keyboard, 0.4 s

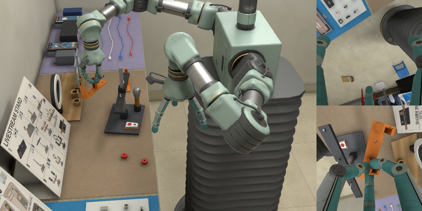R -263 913 1443, 0 100 0, -68 0 73, 1, tips 0 -7 143, 11 3 145, -7 4 144. L 51 771 1002, 0 100 0, -8 0 100, 142, tips 0 82 147, 71 -41 147, -71 -41 147. Base. Camera 1959, -1 59 81, 100 1 0

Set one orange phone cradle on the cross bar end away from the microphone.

R> d41 r11 s20 q16 z23 thumb 0 0 1
